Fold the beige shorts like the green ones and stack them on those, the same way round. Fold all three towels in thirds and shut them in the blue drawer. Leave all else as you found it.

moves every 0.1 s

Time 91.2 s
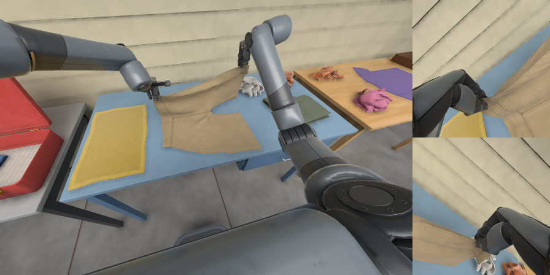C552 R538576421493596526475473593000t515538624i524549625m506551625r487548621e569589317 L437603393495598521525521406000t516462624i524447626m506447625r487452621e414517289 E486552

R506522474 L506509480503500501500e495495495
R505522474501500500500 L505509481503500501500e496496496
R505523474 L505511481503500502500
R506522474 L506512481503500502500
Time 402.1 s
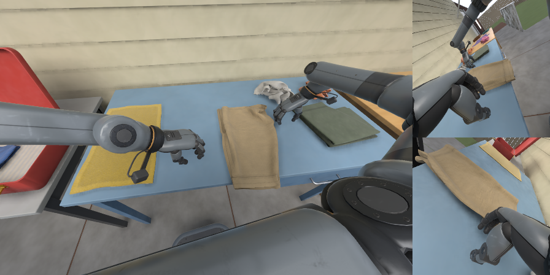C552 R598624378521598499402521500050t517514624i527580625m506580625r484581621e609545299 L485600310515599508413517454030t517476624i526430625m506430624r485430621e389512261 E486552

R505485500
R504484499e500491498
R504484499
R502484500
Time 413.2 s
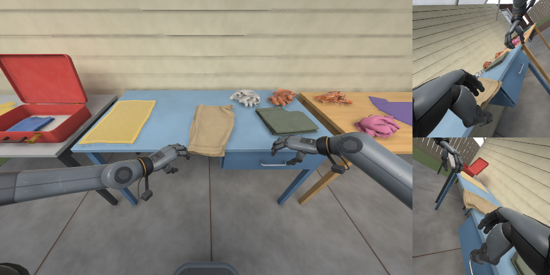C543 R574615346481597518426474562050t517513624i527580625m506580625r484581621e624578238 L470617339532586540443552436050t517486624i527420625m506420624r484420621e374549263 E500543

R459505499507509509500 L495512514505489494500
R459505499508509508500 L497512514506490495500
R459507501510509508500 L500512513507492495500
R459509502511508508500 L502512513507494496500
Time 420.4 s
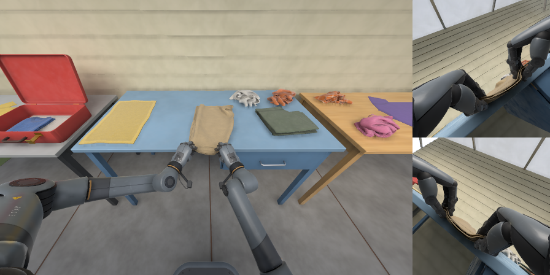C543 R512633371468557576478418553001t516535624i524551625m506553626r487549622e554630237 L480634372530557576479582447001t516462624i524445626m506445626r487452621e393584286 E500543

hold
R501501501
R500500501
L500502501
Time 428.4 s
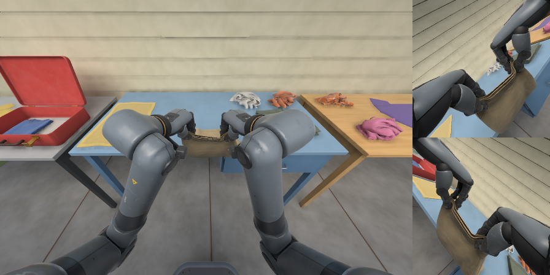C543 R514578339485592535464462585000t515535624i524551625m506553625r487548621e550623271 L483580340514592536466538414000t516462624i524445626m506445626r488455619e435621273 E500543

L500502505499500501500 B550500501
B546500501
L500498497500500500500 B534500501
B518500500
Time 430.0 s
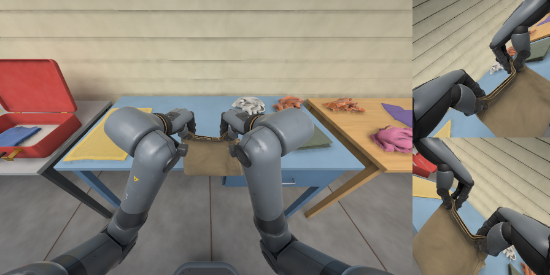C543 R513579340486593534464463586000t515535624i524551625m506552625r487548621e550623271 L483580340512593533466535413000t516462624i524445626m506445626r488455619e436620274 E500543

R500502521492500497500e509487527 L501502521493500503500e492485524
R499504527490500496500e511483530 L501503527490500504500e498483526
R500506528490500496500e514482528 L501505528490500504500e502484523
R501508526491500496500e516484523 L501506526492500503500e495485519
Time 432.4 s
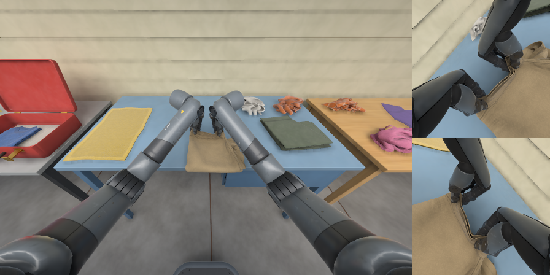C543 R512621390507598484462518591000t515535624i524550625m506552625r487548621e557598301 L483622391494598484464482408000t516462624i524446626m506445626r488455619e440597301 E500543

R502517514498500499500e499489508 L500516514497500502500
R501512509499500499500e497493505 L499511511e501490506
R500506504
L497501502
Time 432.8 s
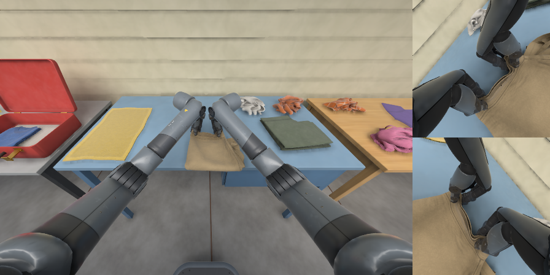C543 R512625395508598481463521590000t515535624i524550625m506552625r487548621e556594304 L483627395492598481464479409000t516462624i524446626m506445626r488455619e441593303 E500543

hold
hold
R501503500 L498502502
R501505501 L498503502500499500500
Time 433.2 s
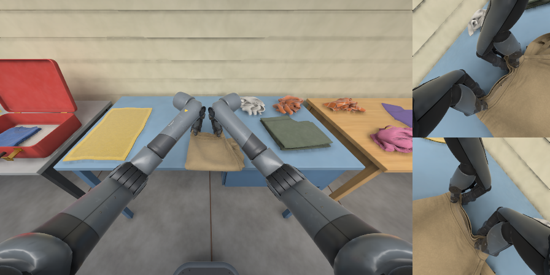C543 R512625395508598481463520591000t515535624i524550625m506552625r487548621e556594304 L483627396492598481464479409000t516462624i524446626m506445626r488455619e441593303 E500543

R502507502 L498505503
R502508502 L498506504
R502508502 L497506504
R502506501 L497504503
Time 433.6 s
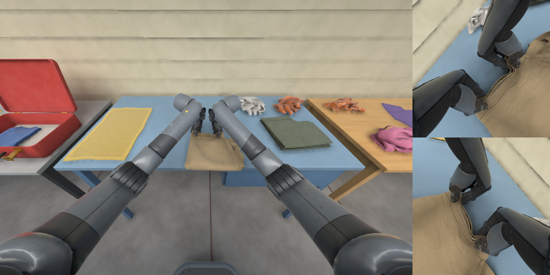C543 R512628396507598481463520591000t515535624i524551625m506552625r487548621e555594304 L483629397492598480465479409000t516462624i524445626m506445626r488455619e442593304 E500543

hold
hold
R501502500
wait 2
R502502501t505531487 L497501503
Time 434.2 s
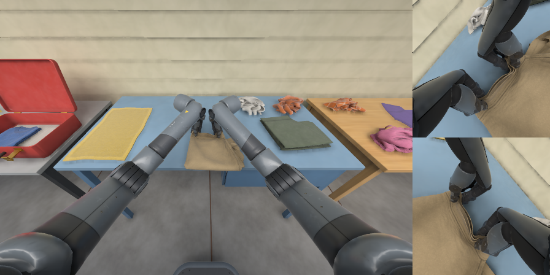C543 R512629396507598481463520591000t515535624i524551625m506552625r487548621e555594304 L483630397492598481465479409000t516462624i524445626m506445626r488455619e442593304 E500543

R503503503t504522492i499490496m500497497r500505500 L496501505t503479491i499512495m500505496r499494501
R503503505t502503498i501507501m500509500r499513501 L496501507501500500500t501499497i500497498m500493498r499487502
R503502507502499500500t502490499i502517500m500515499r498521500 L496501509502500499500t500513499i501487499m500487499r498477502
R502501509503499501500t501487500i502517499m500513499 L496500510503500499500t500516500i501485500m500489499
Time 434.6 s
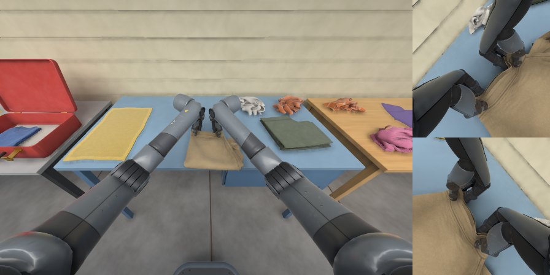C543 R513629398507598482462519591007t517535623i524558626m506560625r486560622e555593305 L482630399493598482464480409008t517464623i525440625m506439625r487443621e443591305 E500543

R501501509503500501500t500485500i502518498m500512499 L498499509504500499500t500517501i501486499m500489500r499489500
R500500508504500501500t500490500i501507499m500506500r500504500 L500499508504500499500t500508500i501494499m500495500r500495500
R500500507504500501500t500498500i500501500m500502500 L500500508504500499500t500502500i500500499m500498500
R500500508503500502500 L500499508504500498500t500498500r500498500
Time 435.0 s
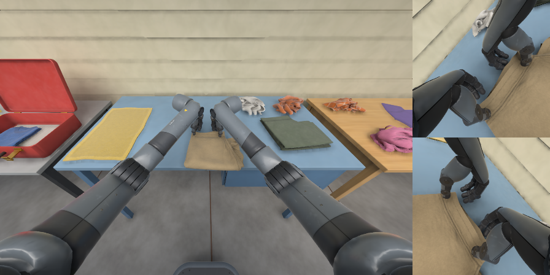C543 R513629402506599487462514591034t517521623i526572624m506571624r485570621e554592305 L482630403494599487464486408033t517478623i526429624m506429625r485431621e443590305 E500543

R500499509503500502500t500507500i500501500r500497500 L500499508503500498500
R500499508504500501500t500512498i500498499m500498499 L499499508503500499500
R500499507504500501500t500501500i500499500m500500501r500501500 L500498508504500499500
R500499506503500501500m500500501 L500499506503500499500
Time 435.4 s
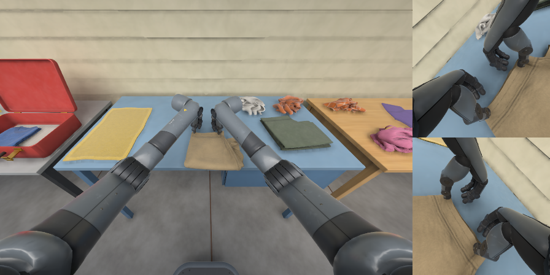C543 R513629406504600492462509592024t517529622i526570624m506569624r486568621e554592305 L482630407496600492464491407030t517477624i526430624m506430625r485430621e443590305 E500543

R500499505502500501500t500494502 L500499505502500499500e497496502
Rt499496501 Le496497502
R500500501 L500500501
hold
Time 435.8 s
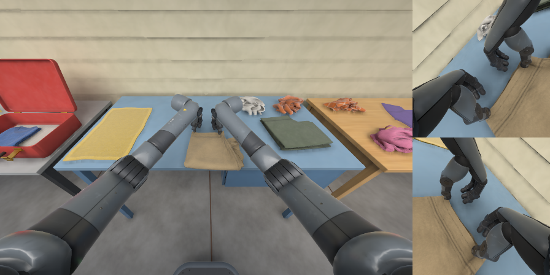C543 R513629407503600494462507592031t517522624i526570625m506570625r485570621e554591306 L482630408497600494464493407030t517477624i526430624m506430625r485430621e443588306 E500543

hold
R502491499502500501500t500498499i500502500m500502499r500502500 L499491498502500499500t500503500i500497500m500497500r500497500
R504481498505500502500t500492499i501507500m500508499r499507500 L498480496505500498500t500508500i501492500m500492500r499492500
R506470494508500503500t500488500i501513500m500513500r499511500 L496470492508500497500t500514500i501487500m500486500r499489500
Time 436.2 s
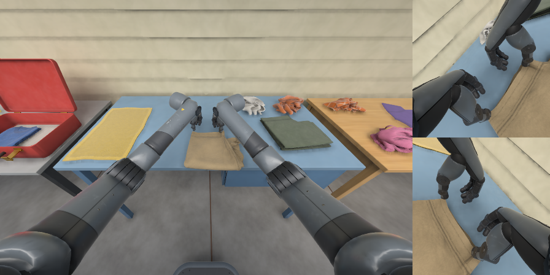C543 R514623407501600499461501592040t517518623i526574625m506574624r485575621e556592305 L481624407499600499463499407040t517481624i526425624m506425625r485425621e440590305 E500543

R508463489510500504500t500485500i502516500m500516500r499513500 L496464486510500496500t500517500i502483500m500484500r499487500
R510468480512500505500t500483500i502517500m500518500r499515500 L495469476512500495500t500518500i502483500m500483500r499485500
R511477471513500506500i501513500r499514500 L494477467513500494500i501488500r499486500
R510486463511500505500 L494486461511500495500
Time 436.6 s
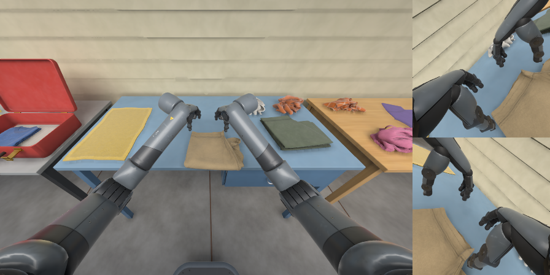C543 R518611398493598517462481591077t517500624i528594625m506594624r483592622e566603296 L479612397507598518464519409077t517500624i528406625m506406625r483407622e430601296 E500543

R509489459510500504500 L496490458509500496500
R508493457508500503500 L497493456508500496500
R507495456507500503500 L497495456508500497500
R507496456507500503500 L497497457507501497500
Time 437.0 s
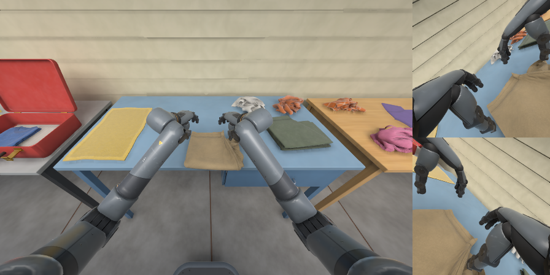C543 R522607379488595530464467587080t516498623i528595625m506595624r483595621e574615279 L478608379511594531466533412080t517502624i528405625m506405625r483405621e422614280 E500543

R507498457508500503500 L499498457507501497500
R507500456508500504500 L499500456508500496500
R507501456509500504500 L499502456509499496500
R508503456510501504500 L500504456510498496500
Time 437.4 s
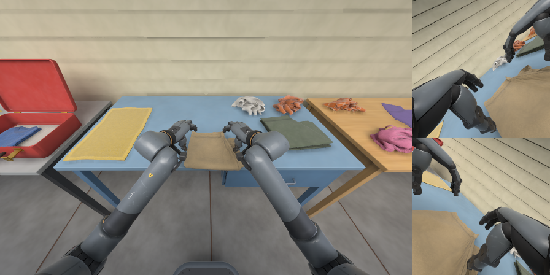C543 R525607361483588543466453582080t516498623i528595625m506595624r483595621e579623258 L478608360516588544469547417080t517502624i528405625m506405625r483405621e419622260 E500543

R508506455511502504500 L501507456511498496500
R507508456511503504500 L501509457511498496500
R507511457510503504500 L501511457511498496500
R507514457510502504500 L501513457511498496500
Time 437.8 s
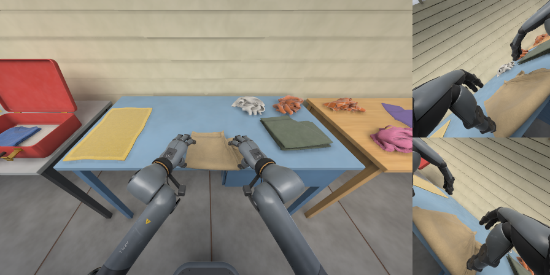C543 R528610342479579558473439574080t516498623i528595625m506595624r483595621e578625227 L479611342520578559475562426080t517502624i528405625m506405625r483405621e420626231 E500543

R507515459511502504500e492479424 L502514459510498496500
R505513467509502503500e494477441 L503513467508498497500
R504510477506501502500e492481459 L503510477506499498500
R502507489e493490479 L502507489e508492478
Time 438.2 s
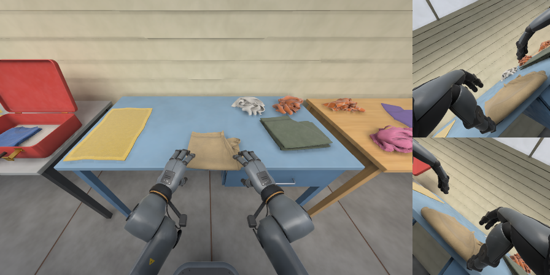C543 R531614330478570567478429567080t516498623i528595625m506595624r483595621e574617201 L480615330521571568479571433080t517502624i528405625m506405625r483405621e429621204 E500543

Le500498495
hold
L500501501
hold
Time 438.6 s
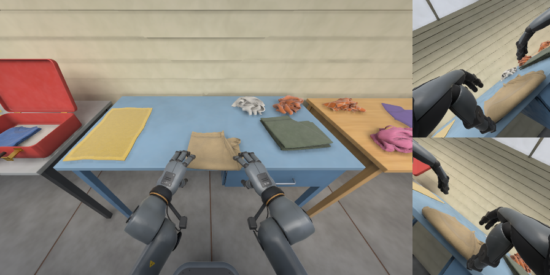C543 R531615330478571567477429567080t516498623i528595625m506595624r483595621e574616199 L480616329521571567478571433080t517502624i528405625m506405625r483405621e430620202 E500543

hold
R499502505500501500500t500495500i500505500m500505500r499505500 L500501505500499500500t500506500i501494500m500494500r499494500
R499504511t500493500i501507500m500508500r499508500 L500503511500498500500t500507500i500495501m500492500r499493500
R500506517500502500500 L501506518500497500500
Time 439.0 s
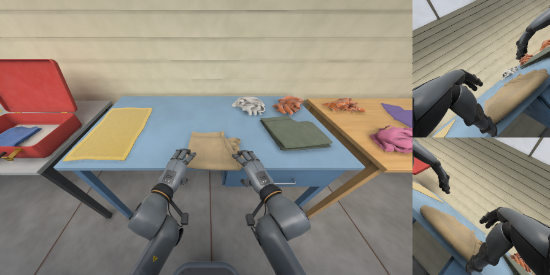C543 R531616333478571567478429567092t516493623i529601625m506601624r483601622e573618201 L480617332520571568480571432092t517508623i529399625m506399625r483399622e431622204 E500543

R500508521500504500500 L502508522500497500500i500498500e508509519
R499511521500505500500 L501511522500496500500t500501500e505508519
R499514518500504500500e484510513 L500514519500495499500e508507515
R499518513500504500500e488506508 L501518514500496499500e511505507
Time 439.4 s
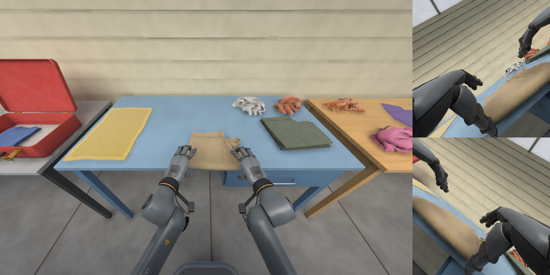C543 R531621341483571569482429568094t516491623i529602625m506603624r482603621e566622207 L480622341516571569485571431095t517509623i529398625m506398625r482398621e435625212 E500543

R500521507500504500500 L501521509500497500500e512502501
R500523503 L500524505e509500497
R500523501 L500524502500499500500e507499496
R500519500 L500520501e507499496
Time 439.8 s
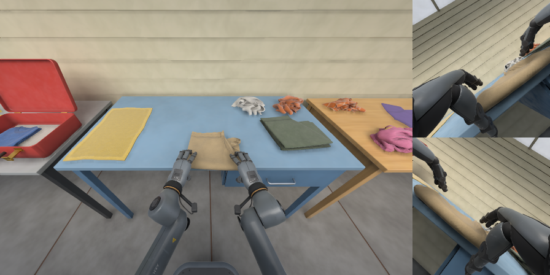C543 R531631343485571569484429569094t516491623i529602625m506603624r482603621e560623207 L480632343514571569486571431095t517509623i529398625m506398625r482398621e439626212 E500543

R500513500 L501514500e507499496
R500507500 L500507499e503499498
Le500500499
hold
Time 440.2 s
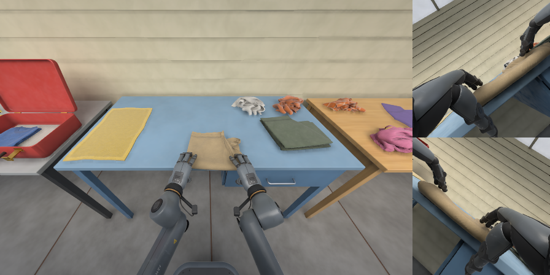C543 R530634343485571569484429569094t516491623i529602625m506603624r482603621e558623207 L480635343514571569486571431095t517509623i529398625m506398625r482398621e441625211 E500543

L500500500
hold
R500501500 L500501500
R500502500 L500502500
R500502500 L500502500
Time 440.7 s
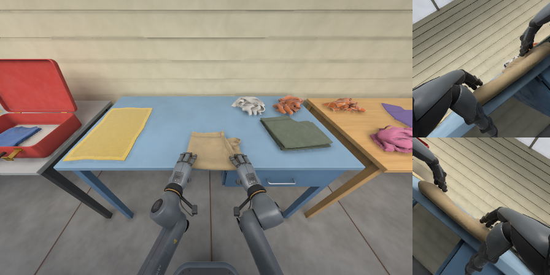C543 R530634343485571569484429569094t516491623i529602625m506603624r482603621e558623207 L480635343514571569486571431095t517509623i529398625m506398625r482398621e441625211 E500543

R500502500 L500502500
R500502500 L500502500
R500502500 L500502500
R500502500 L500502500
